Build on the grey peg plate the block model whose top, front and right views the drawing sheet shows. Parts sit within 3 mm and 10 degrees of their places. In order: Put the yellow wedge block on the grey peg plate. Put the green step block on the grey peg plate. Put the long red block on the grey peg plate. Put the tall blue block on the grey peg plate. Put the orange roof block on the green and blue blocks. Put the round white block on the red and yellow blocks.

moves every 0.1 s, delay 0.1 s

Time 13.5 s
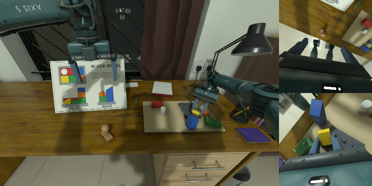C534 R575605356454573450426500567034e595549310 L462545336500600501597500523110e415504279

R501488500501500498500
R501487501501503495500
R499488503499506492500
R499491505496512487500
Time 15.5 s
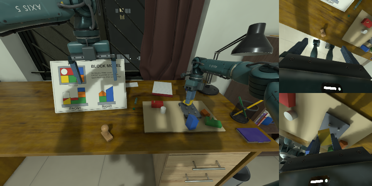C534 R570599372490595471583524551034e587534314 L462545336500600501597500523110e415504279

R497504509502529486500
R497504508502527487500
R497504508502523489500
R498504506502517492500
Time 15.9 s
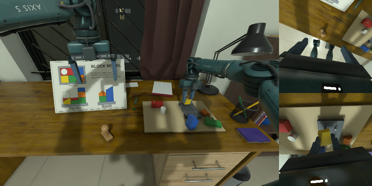C534 R568600375498597476598507519034e585533315 L462545336500600501597500523110e415504279

R499504503502512495500
R500503502501506497500e500505501
hold
R500501500
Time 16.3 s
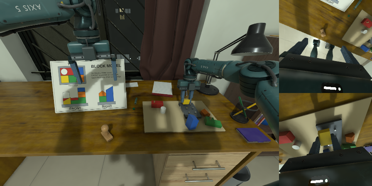C534 R568602376501598478600500504034e583534316 L462545336500600501597500523110e415504279

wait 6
R500501499500501500500
R500502499
R500503499500501500500
R500504499
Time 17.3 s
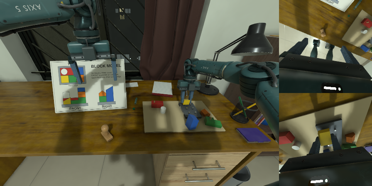C534 R568602376501598478600500503034e583534316 L462545336500600501597500523110e415504279

R500505499
R500506500
R500506500
R500506500
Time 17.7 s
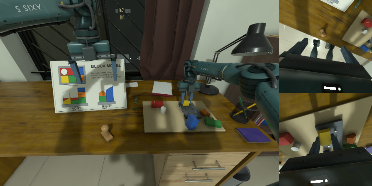C534 R568604376501598478600500503034e583535316 L462545336500600501597500523110e415504279

R500505500
R500505500
R500504500
hold
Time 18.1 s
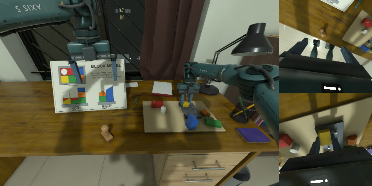C534 R568607376501598478600500503034e583536316 L462545336500600501597500523110e415504279

hold
R500502500500500500510
R500502500500500500507
hold
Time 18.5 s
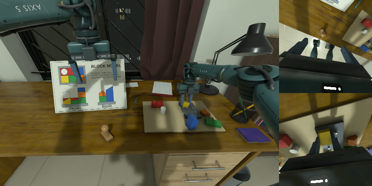C534 R568607376501598478600500503043e583537316 L462545336500600501597500523110e415504279

hold
hold
hold
R500484500
R500469500500501500500
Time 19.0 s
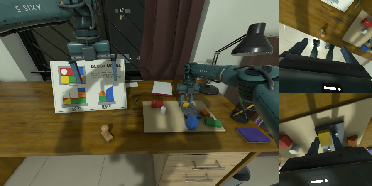C534 R568607376501598478600500503041e583537316 L462545336500600501597500523110e415504279

R501462498502504500500
R504467495502507499518
R508479492502513497500
R509493489502519496500
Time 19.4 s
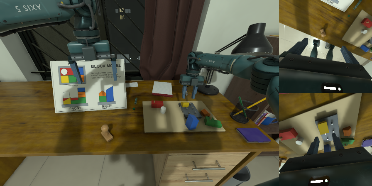C534 R570592374500598481600498492053e589528313 L462545336500600501597500523110e415504279

R511500486502524496500
R513501484503526496500
R513501484503526495500
R512500484502527496500
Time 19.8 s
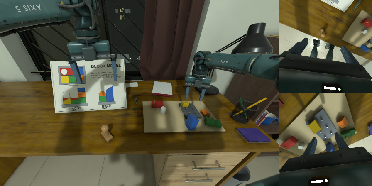C534 R575592368500599485589493456059e599526306 L462545336500600501597500523110e415504279

R512500485502527496500
R513500484502527496500e522506482
R513500484503527497500e524510480
R513501484503527497500
